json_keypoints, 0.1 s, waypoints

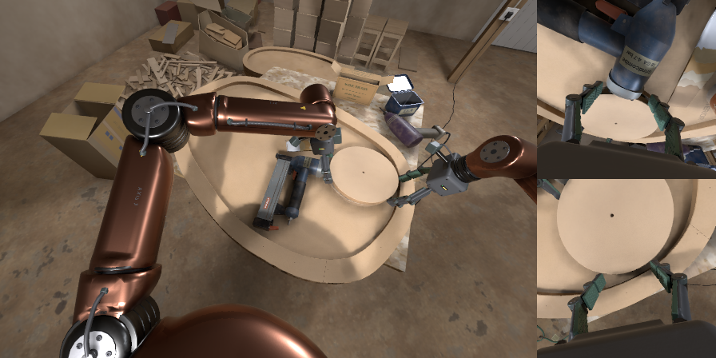R 783 -215 54, 7 34 -94, 98 -19 1, 99. L 775 16 55, 10 -33 -94, 96 27 1, 99. Camera 313 29 645, 47 22 -85, 43 -90 0
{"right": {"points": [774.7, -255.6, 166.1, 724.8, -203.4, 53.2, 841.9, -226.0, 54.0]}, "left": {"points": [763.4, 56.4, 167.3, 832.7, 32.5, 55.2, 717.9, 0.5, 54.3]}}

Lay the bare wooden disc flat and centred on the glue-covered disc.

{"right": {"points": [775.7, -255.8, 165.9, 726.8, -204.2, 53.1, 840.9, -226.1, 53.5]}, "left": {"points": [764.3, 55.9, 167.2, 831.5, 31.8, 54.7, 720.2, 0.8, 54.2]}}
